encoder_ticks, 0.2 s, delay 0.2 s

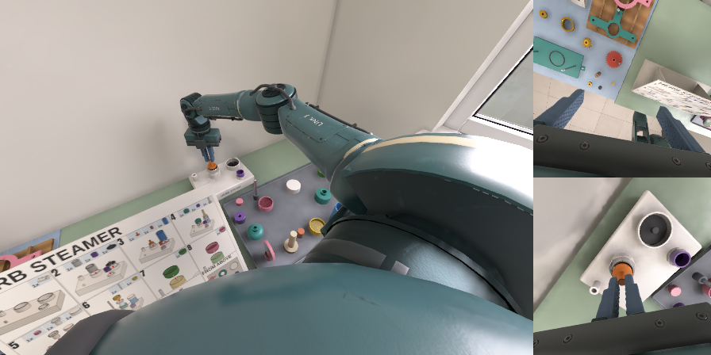R joints 87 22 -106 41 -79 77 -117, 632 -258 134, 1 0 -100, -70 -71 -1, 10. L joints -25 130 36 88 126 -95 21, 438 367 434, 0 0 -100, 0 -100 0, 110. Torso joints 447. Base. Head -43 46. Camera 89 -55 576, 51 -48 -72, -68 -73 0
3043,2300,846,2514,1146,2922,714,10,1762,3530,2461,3049,3478,968,2286,110,447,0,0,2048,1560,2568

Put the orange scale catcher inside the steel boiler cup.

3010,2285,846,2482,1142,2896,699,8,1762,3529,2461,3049,3478,967,2286,110,447,0,0,2048,1560,2568
